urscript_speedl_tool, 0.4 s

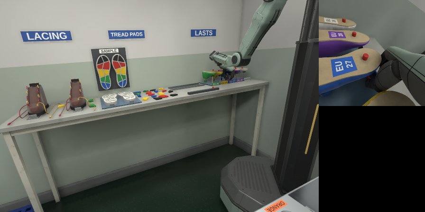R 634 253 1493, 12 97 23, 90 -1 -43, 8, tips 20 36 148, 21 75 150, 8 52 90, -13 48 80. Base. Camera 1111, -2 31 95, 100 7 0

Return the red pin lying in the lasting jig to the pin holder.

speedl(in_tool([-0.006, 0.001, 0.018, -0.01, -0.01, 0.01]), a=5)
rq_move(237)
set_thumb([0.000, 0.000, 0.000])
set_index([0.000, 0.000, 0.000])
set_middle([0.000, 0.000, 0.000])
set_ring([0.000, 0.000, 0.000])
set_base([0.000, 0.000, 0.000])
